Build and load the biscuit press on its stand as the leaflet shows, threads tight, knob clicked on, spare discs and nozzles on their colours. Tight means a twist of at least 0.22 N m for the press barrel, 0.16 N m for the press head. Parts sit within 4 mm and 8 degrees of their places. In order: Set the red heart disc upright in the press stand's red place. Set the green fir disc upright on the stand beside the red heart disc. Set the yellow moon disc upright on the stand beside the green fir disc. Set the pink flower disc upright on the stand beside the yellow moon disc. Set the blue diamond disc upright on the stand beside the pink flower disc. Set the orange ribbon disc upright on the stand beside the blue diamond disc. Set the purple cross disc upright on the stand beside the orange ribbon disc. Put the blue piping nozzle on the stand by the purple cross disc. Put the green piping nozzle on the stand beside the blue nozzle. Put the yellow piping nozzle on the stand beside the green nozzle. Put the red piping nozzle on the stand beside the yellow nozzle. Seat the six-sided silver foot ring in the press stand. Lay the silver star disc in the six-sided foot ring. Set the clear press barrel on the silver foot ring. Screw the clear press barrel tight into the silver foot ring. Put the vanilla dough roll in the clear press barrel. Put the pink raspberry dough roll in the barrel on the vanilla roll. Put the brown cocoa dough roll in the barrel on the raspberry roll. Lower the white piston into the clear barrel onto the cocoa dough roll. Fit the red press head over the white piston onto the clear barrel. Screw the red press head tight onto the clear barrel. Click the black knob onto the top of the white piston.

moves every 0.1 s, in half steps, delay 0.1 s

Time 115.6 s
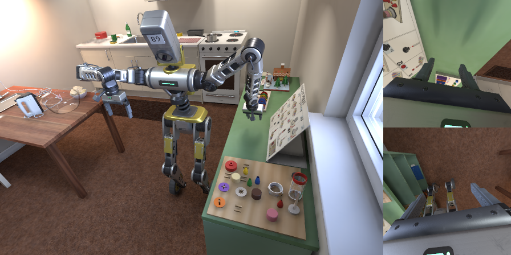C536 R396634470500600500406500534110e346592520 L577688518525589538410507544060e556571476

L456506400477500508500
L458506402479498508500
L460506409479498508500
L462504410479500508500e488486511
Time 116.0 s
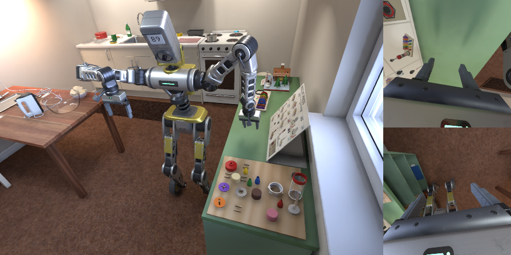C536 R396634470500600500406500534110e346592520 L567690496520595524410508543060e546567471

L462504410479500508500e502486521
L462502410481500509500e517490526
L459502405481500509500e543498539
L456504400479498508500e565514548
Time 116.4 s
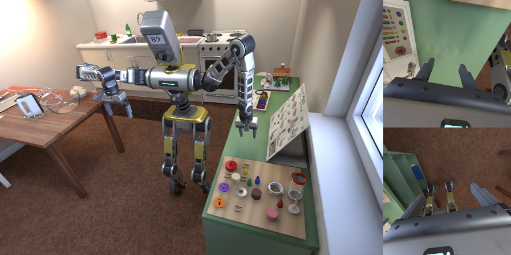C536 R396634470500600500406500534110e346592520 L559690477514599509409509541060e546564474

L453504397477498508500e576532545
L451502396477498508500e571544529
L450502398478500510500
L450502400478500510500
